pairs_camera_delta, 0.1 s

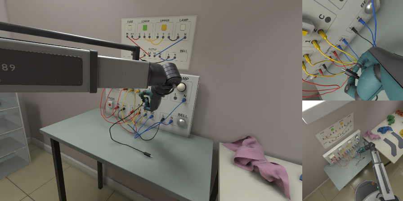R -44 -1 657, -80 5 59, 43 75 51, 0, tips 18 35 105, 19 59 103, 7 33 72, -8 29 65, -17 31 57. Base. Camera 1191, 8 -95 -29

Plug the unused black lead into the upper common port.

position x=+28 y=-2 z=+13 rotation rx=-3.8 ry=+5.2 rz=+6.9 grip=+1 thumb thumb_x=+1 thumb_y=+5 thumb_z=-3 index index_x=+2 index_y=-7 index_z=-4 middle middle_x=+0 middle_y=+0 middle_z=-1 ring ring_x=+0 ring_y=+0 ring_z=-2 little little_x=+0 little_y=+0 little_z=+0 | base forward=+0 left=+0 turn_left=+0.0
